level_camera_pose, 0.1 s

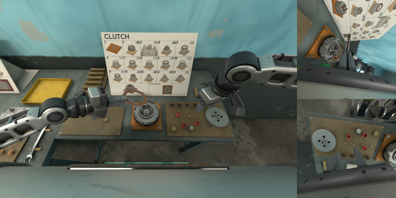R 230 394 212, 0 100 0, -94 0 -33, 42. L -98 362 231, 80 40 44, 29 -91 29, 2. Base. Head 0 57. Camera 494, 0 84 54, 100 0 0
R557598303500600500406500467042 L475591308580540544529409529002 B500500500 E500500

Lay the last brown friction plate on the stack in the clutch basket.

L481592305586531541525405519000 E500499
